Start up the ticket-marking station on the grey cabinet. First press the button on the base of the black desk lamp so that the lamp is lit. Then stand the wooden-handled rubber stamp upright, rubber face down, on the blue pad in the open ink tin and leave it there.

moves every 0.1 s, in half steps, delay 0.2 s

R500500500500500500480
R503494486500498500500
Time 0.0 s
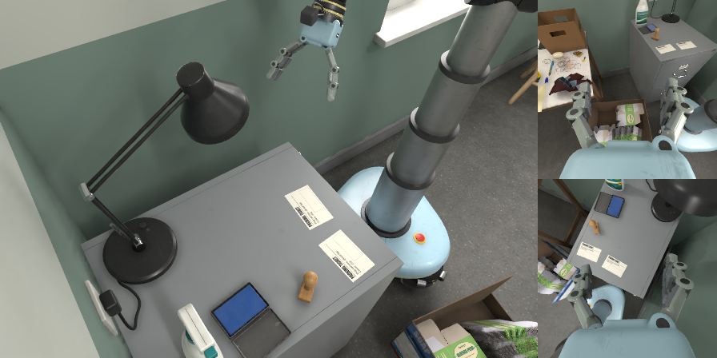C552 R523634407472581448412499547104e485534460 L695653334413540472471505596104e738603424

R505484462497492501460
R507474433495486502500
R509468414492484502460
R509466402491482504500
R508466395491482504500
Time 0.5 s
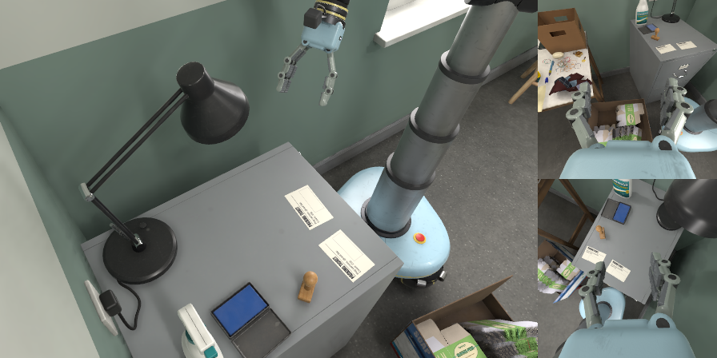C552 R524630395476579443408500540056e489524441 L695653334413540472471505596104e738604424

R504468395491482504500
R503470396492480502500
R501476407492482502500
R498482421493486501500
R499490449495490502500
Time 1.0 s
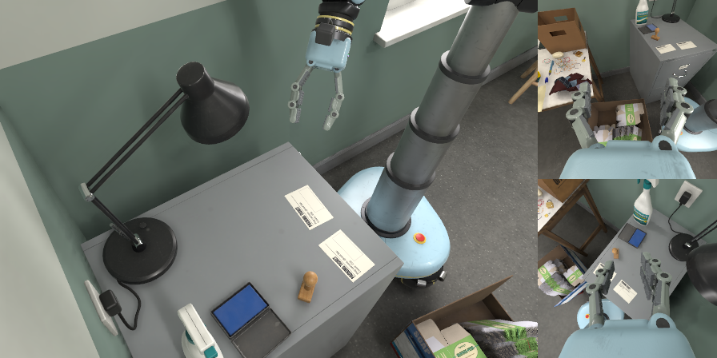C552 R525623369483574434403500525044e504507416 L695653334413540472471505596104e738604424

R498494478
hold
hold
hold
hold
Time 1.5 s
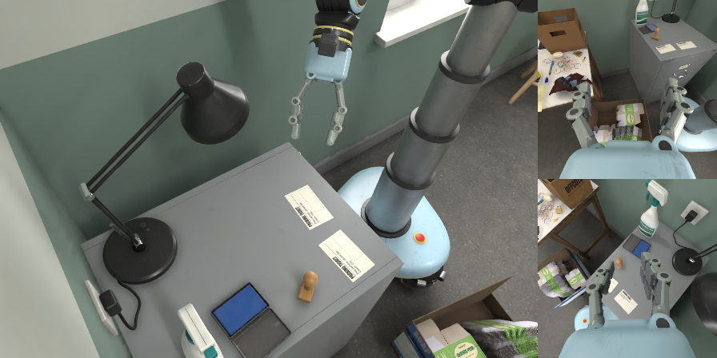C552 R525621363485572432402500521044e508505413 L695653334413540472471505596104e738604424

L500502500
Re496502507 L499504502e500506500
R499498502 L499510502e502512501
Re492504518 L500514500e502516501
Re491506520 L502518501e500518500
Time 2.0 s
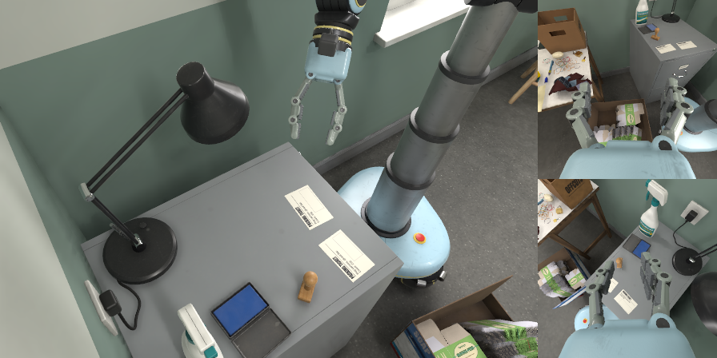C552 R525621363485572432402500521044e508505413 L695654334413540472472504596104e738604424

Re489508524 L502522501e500522500
Re488510530 L499526502e502528501
Re485514535 L500528500e502532501
R500498500e485516540 L500532500e502534501
Re483520543 L500536500e500538500
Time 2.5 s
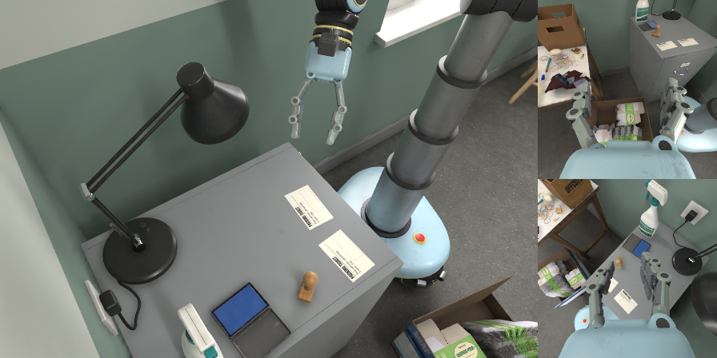C552 R525621363485572432402500521044e505507419 L695660334413540472472504596104e738609424

Re483524548 L500540500e500540500
R500498500e481528551 L500542500e502542501
Re482532554 L500542500e502544501
Re481536556 L499544502e502544501
Re482540554 L501546503e500546500
